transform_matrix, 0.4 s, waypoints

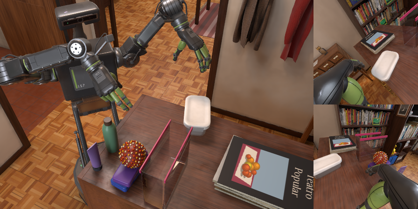R 483 93 1311, -1 50 -87, 100 0 -1, 96, tips 15 -12 123, 24 105 124, 6 106 125, -10 40 66, -21 39 60. L 438 367 1352, 10 -8 -99, -85 -52 -4, 96, tips 15 19 119, 21 -110 121, 4 -111 122, -13 -114 118, -28 -111 97. Camera 1224 -35 1955, -69 24 -68, 33 94 -1
right matrix: 0.009 1.000 -0.007 0.483 0.866 -0.005 0.501 0.093 0.501 -0.010 -0.865 1.311; gripper: 0.096; thumb: 0.015 -0.012 0.123; index: 0.024 0.105 0.124; middle: 0.006 0.106 0.125; ring: -0.010 0.040 0.066; little: -0.021 0.039 0.060
left matrix: 0.512 -0.854 0.097 0.438 -0.851 -0.519 -0.076 0.367 0.115 -0.044 -0.992 1.352; gripper: 0.096; thumb: 0.015 0.019 0.119; index: 0.021 -0.110 0.121; middle: 0.004 -0.111 0.122; ring: -0.013 -0.114 0.118; little: -0.028 -0.111 0.097

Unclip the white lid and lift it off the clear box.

right matrix: 0.017 1.000 -0.014 0.560 0.564 0.002 0.826 0.183 0.825 -0.022 -0.564 1.227; middle: 0.005 0.106 0.125
left matrix: 0.818 -0.536 0.209 0.546 -0.529 -0.843 -0.093 0.359 0.226 -0.034 -0.974 1.309; index: 0.021 -0.113 0.121; middle: 0.004 -0.113 0.121; ring: -0.013 -0.114 0.117; little: -0.028 -0.112 0.097
